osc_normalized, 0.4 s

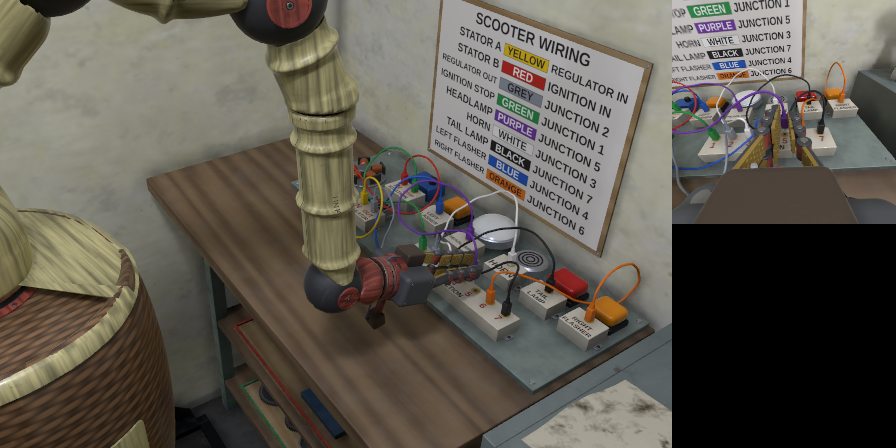R -221 -661 104, -19 -93 -30, -98 21 -3, 11. Base. Camera -707 133 806, 58 -59 -56, -71 -71 0

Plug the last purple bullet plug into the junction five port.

[0.011, -0.040, -0.120, -0.003, -0.007, -0.001, 1.00, 0.000, 0.000, 0.000]
